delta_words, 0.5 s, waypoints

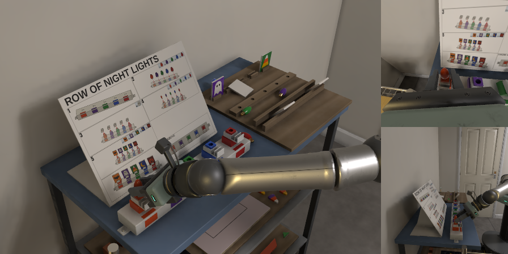R -123 737 738, -70 56 45, 54 0 84, 30. Base. Camera 1703, 0 61 80, 100 0 0

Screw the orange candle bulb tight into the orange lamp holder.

R down 2 away 3 ccw 31 B500500500
